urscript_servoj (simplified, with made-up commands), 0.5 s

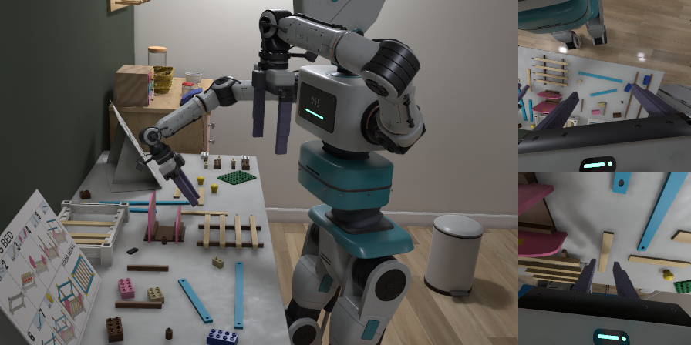R joints 74 56 -102 69 -71 94 29, 357 -397 53, -54 19 -82, -33 -94 0, 42. L joints 134 40 -98 111 129 -97 71, 341 152 417, 0 0 -100, 0 100 0, 128. Torso joints 389. Base. Camera 840 1294 772, -37 -87 -33, -93 37 6
right: servoj([1.2950, 0.9852, -1.7737, 1.2026, -1.2454, 1.6400, 0.5081])
right: rq_move(172)
left: servoj([2.3461, 0.7040, -1.7151, 1.9435, 2.2500, -1.6989, 1.2408])
left: rq_move(0)
set_torso([0.389])
set_base([0.000, 0.000, 0.0000])

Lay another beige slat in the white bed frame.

right: servoj([1.2837, 0.9831, -1.7755, 1.2083, -1.2478, 1.6276, 0.5120])
set_base([0.000, 0.000, 0.0002])
